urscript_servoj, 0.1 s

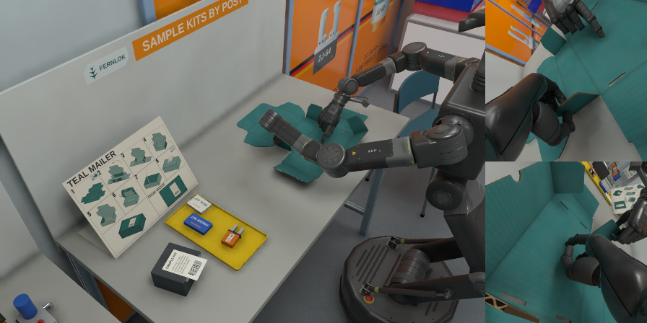R joints 79 33 -100 85 105 -38 -51, 492 -53 10, 14 4 -99, 4 100 4, 0, tips 33 78 94, 28 110 121, 5 40 64, -10 38 59, -22 37 55. L joints 65 22 -53 47 93 -70 -84, 617 135 39, 21 -8 -97, 1 100 -8, 0, tips 18 -35 107, 19 -51 107, 6 -44 74, -10 -40 66, -21 -39 60. Torso joints 327. Base. Camera -64 1311 1125, 45 -60 -66, -81 -58 -2
servoj([1.3723, 0.5806, -1.7414, 1.4894, 1.8369, -0.6604, -0.8861]) # right
rq_move(255) # right
set_thumb([0.033, 0.078, 0.094]) # right
set_index([0.028, 0.110, 0.121]) # right
set_middle([0.005, 0.040, 0.064]) # right
set_ring([-0.010, 0.038, 0.059]) # right
set_little([-0.022, 0.037, 0.055]) # right
servoj([1.1274, 0.3797, -0.9298, 0.8249, 1.6285, -1.2211, -1.4583]) # left
rq_move(255) # left
set_thumb([0.018, -0.035, 0.107]) # left
set_index([0.019, -0.051, 0.107]) # left
set_middle([0.006, -0.044, 0.074]) # left
set_ring([-0.010, -0.040, 0.066]) # left
set_little([-0.021, -0.039, 0.060]) # left
set_torso([0.327])
set_base([0.000, 0.000, 0.0000])

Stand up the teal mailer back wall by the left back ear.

servoj([1.3930, 0.5357, -1.8118, 1.4744, 1.7570, -0.6705, -0.8067]) # right
set_index([0.030, 0.096, 0.126]) # right
set_little([-0.021, 0.037, 0.055]) # right
servoj([1.1275, 0.3833, -0.9291, 0.8329, 1.6292, -1.2230, -1.4525]) # left
set_thumb([0.021, -0.054, 0.093]) # left
set_index([0.023, -0.036, 0.093]) # left
set_middle([0.006, -0.044, 0.071]) # left
set_ring([-0.010, -0.040, 0.063]) # left
set_little([-0.021, -0.039, 0.057]) # left
set_base([0.000, 0.000, -0.0002])
